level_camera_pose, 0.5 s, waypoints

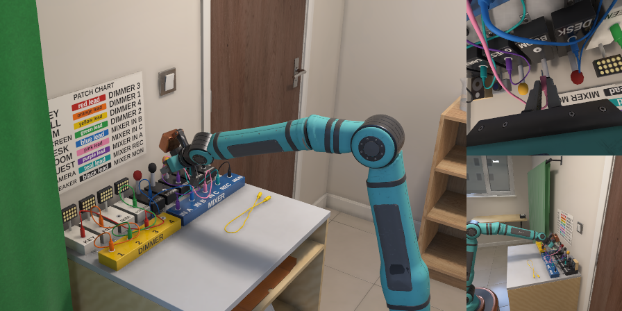R -216 830 1703, -61 59 53, -65 0 -76, 12. Camera 949, 1 41 91, 100 -2 0
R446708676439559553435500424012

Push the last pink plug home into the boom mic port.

R446717677437558552436500423000
